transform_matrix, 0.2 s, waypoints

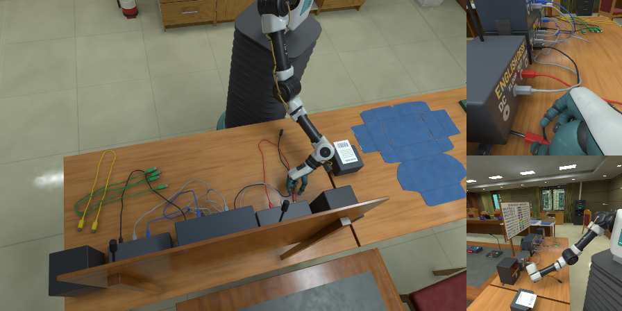R 482 -525 34, 40 -47 -79, -76 -64 0, 13, tips 15 27 124, 15 66 125, 6 44 74, -10 41 66, -21 40 59. Base. Camera 455 -1094 1231, -22 40 -89, 79 61 8
matrix: 0.508 -0.765 0.396 0.482 -0.604 -0.644 -0.469 -0.525 0.613 -0.001 -0.790 0.034; gripper: 0.013; thumb: 0.015 0.027 0.124; index: 0.015 0.066 0.125; middle: 0.006 0.044 0.074; ring: -0.010 0.041 0.066; little: -0.021 0.040 0.059
base: 0.000 0.000 0.000

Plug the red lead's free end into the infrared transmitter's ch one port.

matrix: 0.509 -0.764 0.396 0.492 -0.604 -0.645 -0.467 -0.532 0.613 -0.001 -0.790 0.021; thumb: 0.014 0.027 0.125; index: 0.015 0.067 0.126; middle: 0.007 0.044 0.074
